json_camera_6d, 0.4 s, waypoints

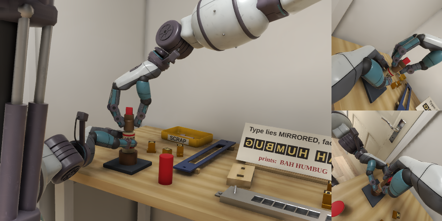R -99 26 998, -4 98 20, -100 -5 3, 19, tips 22 39 153, 34 79 154, 9 77 153. L -111 84 1005, 82 10 57, 55 19 -81, 27, tips 22 -33 153, 30 -80 155, 6 -81 155. Base. Camera 366, 5 -98 -20
{"right": {"position": [-0.099, 0.026, 0.998], "rotation": [-0.035, 0.197, -0.980, -0.999, -0.047, 0.027], "gripper": 0.019, "thumb": [0.022, 0.039, 0.153], "index": [0.034, 0.079, 0.154], "middle": [0.009, 0.077, 0.153]}, "left": {"position": [-0.111, 0.084, 1.005], "rotation": [0.185, -0.978, -0.100, 0.549, 0.187, -0.815], "gripper": 0.027, "thumb": [0.022, -0.033, 0.153], "index": [0.030, -0.080, 0.155], "middle": [0.006, -0.081, 0.155]}, "base": [0.000, 0.000, 0.000]}

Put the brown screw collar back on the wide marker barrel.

{"right": {"position": [-0.101, 0.027, 0.998], "rotation": [-0.402, 0.163, -0.901, -0.914, -0.124, 0.386], "gripper": 0.004, "thumb": [0.025, 0.063, 0.145], "index": [0.032, 0.065, 0.150], "middle": [0.009, 0.069, 0.150]}, "left": {"position": [-0.110, 0.084, 1.005], "rotation": [0.182, -0.978, -0.101, 0.548, 0.186, -0.816], "gripper": 0.012, "thumb": [0.024, -0.058, 0.146], "index": [0.030, -0.061, 0.149], "middle": [0.006, -0.071, 0.151]}, "base": [0.000, 0.000, 0.000]}
